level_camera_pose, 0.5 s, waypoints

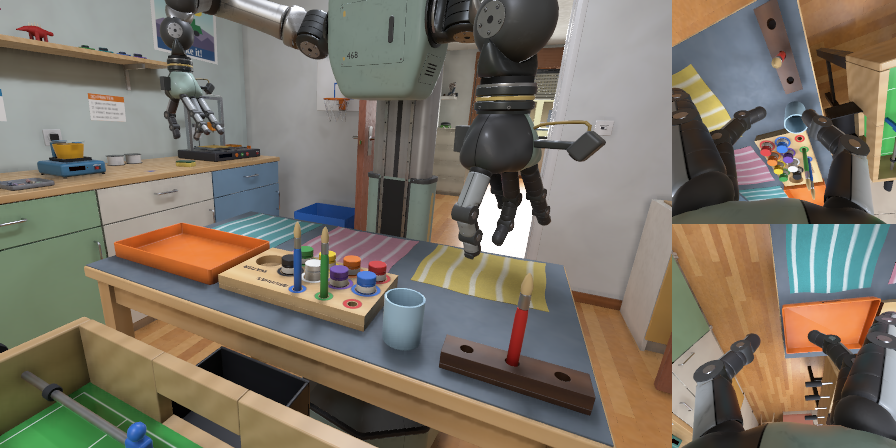R -390 47 952, 0 100 -1, 88 -1 -47, 56, tips 0 -38 145, 23 99 132, 0 36 147, -23 99 132. L 188 136 409, 4 100 3, -78 5 -62, 41, tips 0 31 145, 23 -101 131, 0 -29 146, -23 -100 131. Base. Camera 318, 1 29 96, 100 -2 0
R403512488500600499588499453056t500500500i500500500m500500500r500500500 L547534352504600503422505438041t500500500i500500500m500500500r500500500 B500500500

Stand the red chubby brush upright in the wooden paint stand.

Rt500499500i500504496r500504496 L558534345504600503422505438041i500498499r500497497
